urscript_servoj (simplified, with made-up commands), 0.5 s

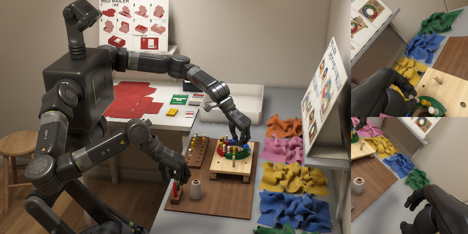R joints 34 67 -22 114 64 -75 22, 456 -351 210, 0 0 -100, 98 18 0, 30, tips 15 24 124, 23 69 126, 6 69 125, -10 40 66, -21 39 59. L joints 78 22 -84 71 61 -52 27, 628 52 134, 4 1 -100, -88 47 -3, 3, tips 15 -37 124, 24 -54 126, 7 -57 126, -10 -43 56, -22 -42 51. Torso joints 332. Base. Camera 767 -1459 1039, -23 86 -46, 97 23 -5
right: servoj([0.5952, 1.1766, -0.3882, 1.9961, 1.1090, -1.3029, 0.3809])
right: rq_move(176)
right: set_thumb([0.015, 0.024, 0.124])
right: set_index([0.023, 0.069, 0.126])
right: set_middle([0.006, 0.069, 0.125])
right: set_ring([-0.010, 0.040, 0.066])
right: set_little([-0.021, 0.039, 0.059])
left: servoj([1.3638, 0.3828, -1.4645, 1.2352, 1.0594, -0.9045, 0.4660])
left: rq_move(247)
left: set_thumb([0.015, -0.037, 0.124])
left: set_index([0.024, -0.054, 0.126])
left: set_middle([0.007, -0.057, 0.126])
left: set_ring([-0.010, -0.043, 0.056])
left: set_little([-0.022, -0.042, 0.051])
set_torso([0.332])
set_base([0.000, 0.000, 0.0000])

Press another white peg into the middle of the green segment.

right: rq_move(177)
right: set_little([-0.022, 0.039, 0.059])
left: servoj([1.3471, 0.3746, -1.4686, 1.2191, 1.0487, -0.8929, 0.4632])
left: rq_move(255)
left: set_thumb([0.015, -0.048, 0.120])
left: set_index([0.023, -0.050, 0.124])
left: set_middle([0.006, -0.050, 0.123])
left: set_little([-0.022, -0.042, 0.050])
set_base([0.000, 0.000, -0.0001])
